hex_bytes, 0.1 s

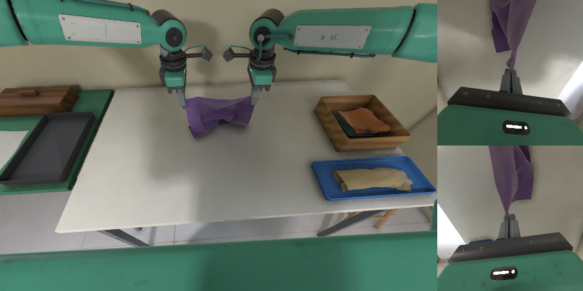R 116 391 481, -1 100 0, -6 0 100, 2. L -118 389 473, 1 100 1, 6 1 -100, 2. Head -3 53. Camera 573, 0 80 60, 100 0 0

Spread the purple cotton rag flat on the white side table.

7FE75789B800800800FFA7FD8AA89E800800800FEE800800
